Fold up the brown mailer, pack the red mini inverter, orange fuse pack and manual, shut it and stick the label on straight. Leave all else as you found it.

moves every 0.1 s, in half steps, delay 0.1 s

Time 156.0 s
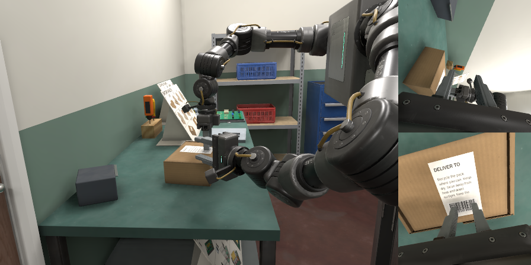C514 R502574502500600500525500597030e537478546 L493558440435500576500400500040e552529334

R526450584
R528458595
R528460595e534456584
R527462594e539460580
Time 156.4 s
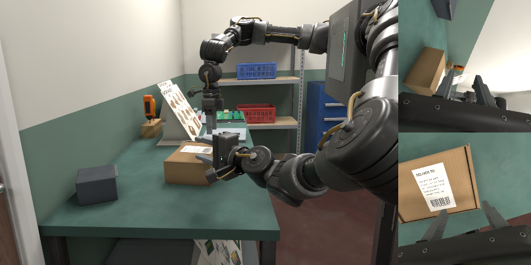C514 R508564521499600499524501597070e543470565 L494558440435500576500400500040e552529334

R527460591
R530460594
R528458595
R530462594
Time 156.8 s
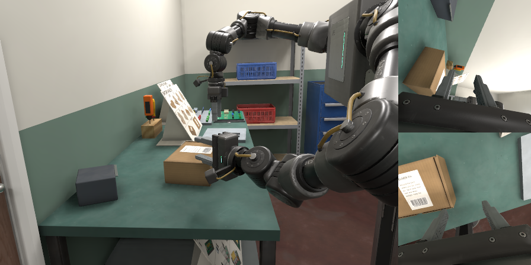C514 R514556540499600499525501597070e553463582 L494558440435500576500400500040e552529334

R529462589
R522468574
R516478554
R508488528
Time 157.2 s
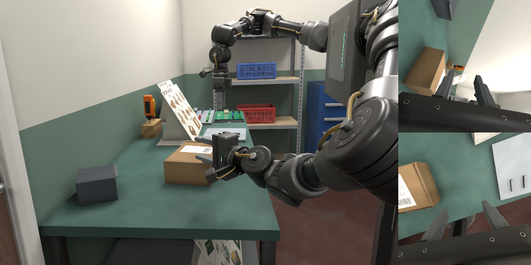C514 R519549556500600499524501597070e563459593 L494558440435500576500400500040e552529334

hold
hold
hold
hold
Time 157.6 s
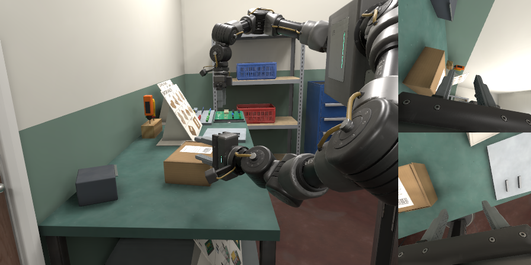C514 R519549557500600499524501597070e564459594 L493558440435500576500400500040e552529334

hold
hold
hold
hold
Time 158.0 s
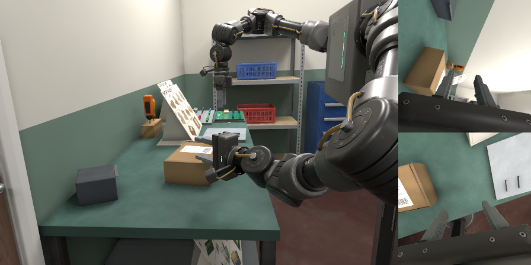C514 R519549557500600499525501597070e564459594 L493558440435500576500400500040e552529334

hold
hold
hold
hold
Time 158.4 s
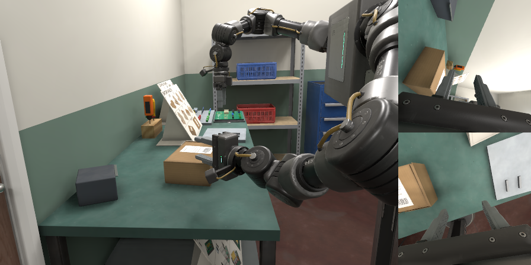C514 R519549557500600499525501597070e564459594 L494558440435500576500400500040e552529334

done
